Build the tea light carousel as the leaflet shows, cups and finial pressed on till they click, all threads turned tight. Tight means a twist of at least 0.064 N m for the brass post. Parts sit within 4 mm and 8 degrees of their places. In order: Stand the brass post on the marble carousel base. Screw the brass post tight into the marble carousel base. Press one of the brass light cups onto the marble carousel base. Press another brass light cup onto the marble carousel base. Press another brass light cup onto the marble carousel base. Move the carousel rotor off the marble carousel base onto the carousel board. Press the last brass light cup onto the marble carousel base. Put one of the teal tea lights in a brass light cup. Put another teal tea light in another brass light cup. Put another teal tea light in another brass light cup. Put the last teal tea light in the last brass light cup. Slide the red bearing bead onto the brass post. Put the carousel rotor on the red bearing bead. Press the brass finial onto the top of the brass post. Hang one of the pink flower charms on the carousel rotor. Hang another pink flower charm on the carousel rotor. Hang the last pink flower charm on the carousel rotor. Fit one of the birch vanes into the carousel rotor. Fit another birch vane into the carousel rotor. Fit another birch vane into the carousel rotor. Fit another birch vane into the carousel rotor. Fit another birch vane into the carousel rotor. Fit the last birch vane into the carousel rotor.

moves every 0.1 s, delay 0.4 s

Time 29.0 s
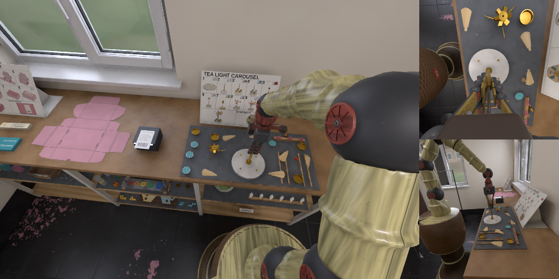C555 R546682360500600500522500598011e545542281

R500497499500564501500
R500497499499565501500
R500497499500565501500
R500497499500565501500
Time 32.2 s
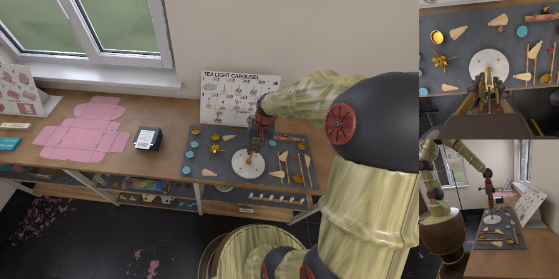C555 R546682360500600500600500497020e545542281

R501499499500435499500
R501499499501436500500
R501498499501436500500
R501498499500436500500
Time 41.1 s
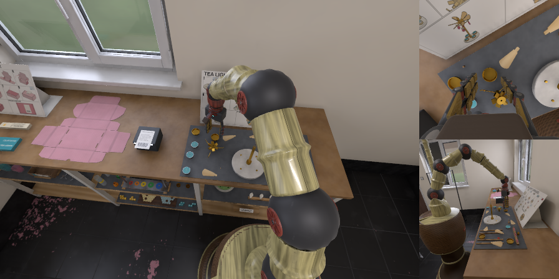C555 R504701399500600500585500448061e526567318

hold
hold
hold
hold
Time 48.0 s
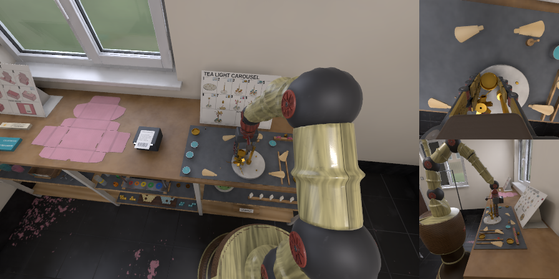C555 R538706371500600500600500506044e542556304

hold
hold
hold
hold
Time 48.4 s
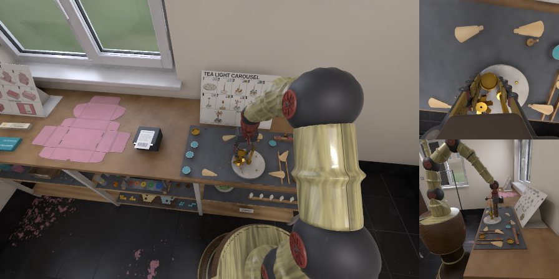C555 R538706371500600500600500506044e542556304

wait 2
R501499499
R501501499
R501503499
R501504499
R501503499
R501498499
hold
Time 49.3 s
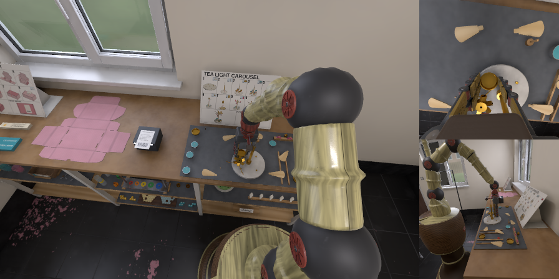C555 R538706371500600500600500506044e542556304

hold
hold
hold
hold
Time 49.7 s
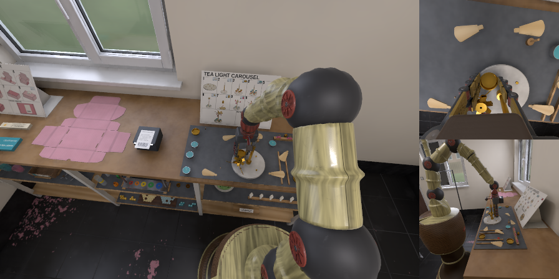C555 R538707371500600500600500506044e542556305

R501497500
R501496500
hold
hold
hold
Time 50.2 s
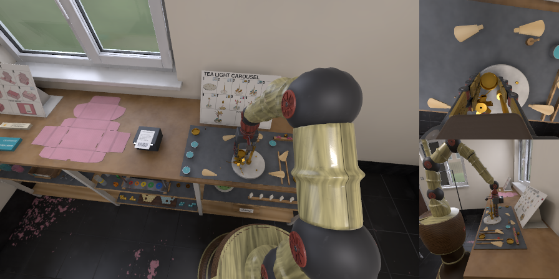C555 R538707371500600500600500506044e542556304

R500498498
R500498497
hold
R501500498
R501502499
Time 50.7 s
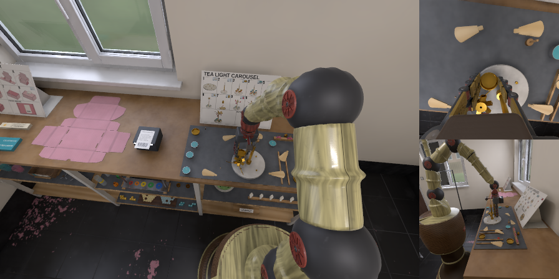C555 R538706371500600500600500506044e542556304

R501504499
R501498499
hold
hold
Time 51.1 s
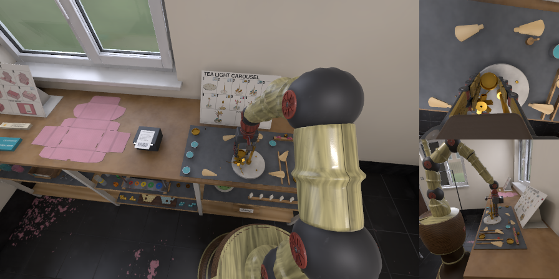C555 R538706371500600500600500506044e542556304

hold
hold
hold
R501497499
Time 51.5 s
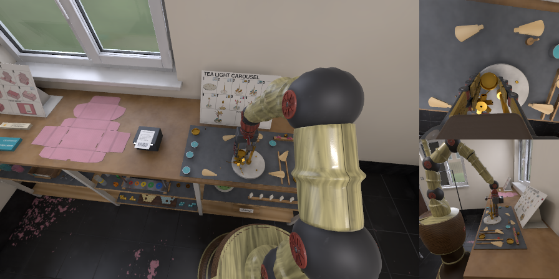C555 R538706371500600500600500506044e542556303

R501496499
hold
hold
hold
hold
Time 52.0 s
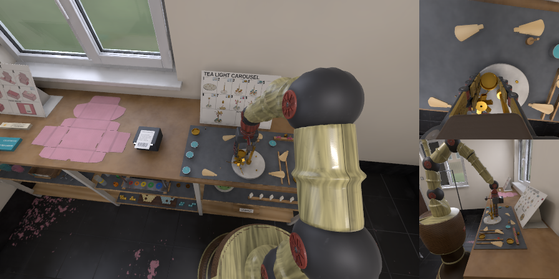C555 R538706370500600500600500506044e542556303

hold
R501499500
R501499502
R501500502
R501501501
R501503499
R501504499
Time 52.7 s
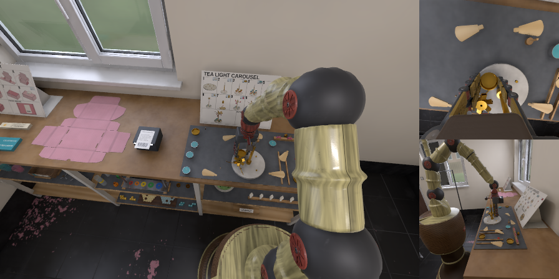C555 R538706370500600500600500506044e542555303

R500505499
R501498499
hold
hold
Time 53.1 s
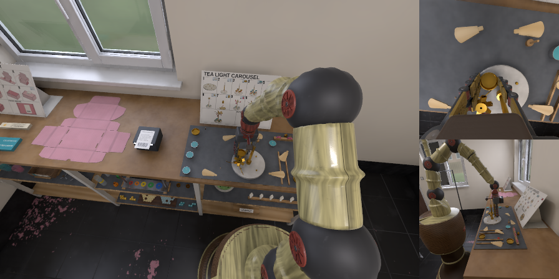C555 R538706371500600500600500506044e542556304

hold
hold
hold
R500497499
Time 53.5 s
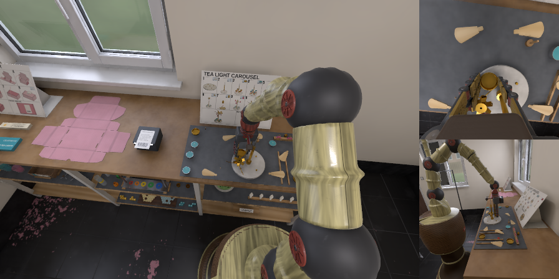C555 R538706372500600500600500506044e542556304

R500496499
hold
hold
hold
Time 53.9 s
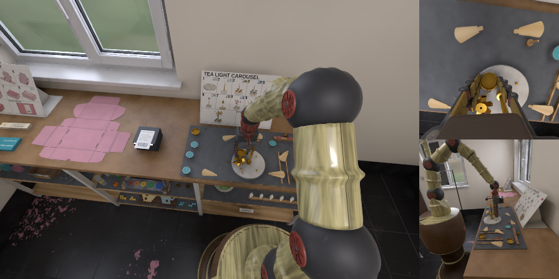C555 R538706371500600500600500506044e542556304

hold
R501499498
R500499497
R500500497
R500501499
R501503499
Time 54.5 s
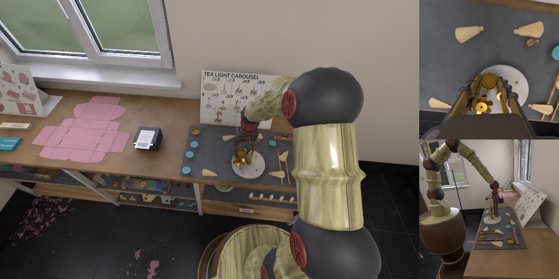C555 R538706371500600500600500506044e542556304

R501505500
R501498499
hold
hold
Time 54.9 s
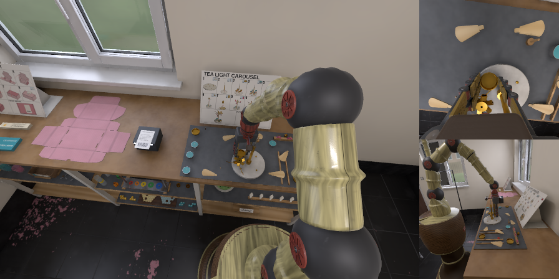C555 R537706371500600500600500506044e541556304

R501499499
hold
hold
R501497499
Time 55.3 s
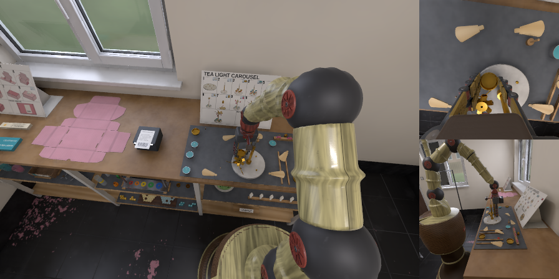C555 R537706371500600500600500506044e541556304

R501496499
hold
hold
hold
hold
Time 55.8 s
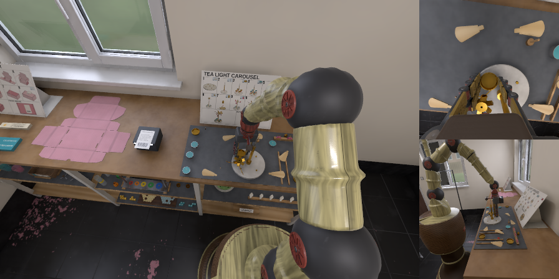C555 R538706371500600500600500506044e541556304

R502498499
R503499499501499500500
R502501499
R501502499
R501503500
R501503499
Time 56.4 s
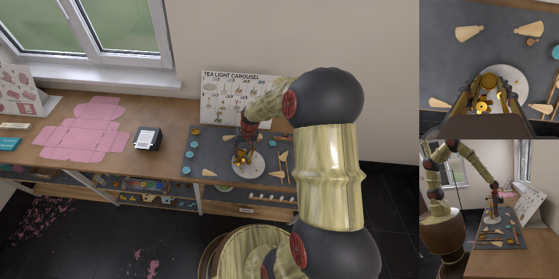C555 R538706371500600500600500506044e542556303

R501504499
R501498499
hold
hold
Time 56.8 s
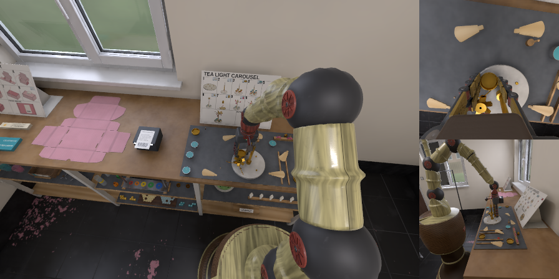C555 R538707371500600500600500507044e542556304

hold
hold
hold
R501499500500500500510
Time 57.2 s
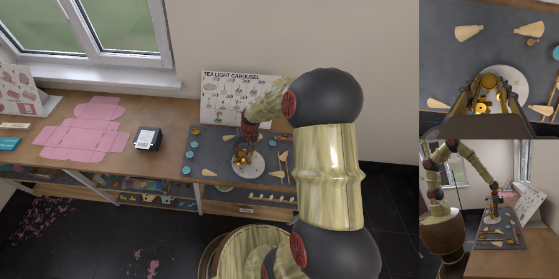C555 R538707371500600500600500507044e542556304

R501499500500500500509
hold
hold
hold
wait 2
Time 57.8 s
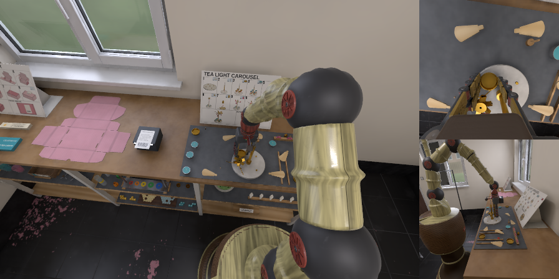C555 R538707371500600500600500506044e542556304

R501498498
R501495498
R501489498
R500487499
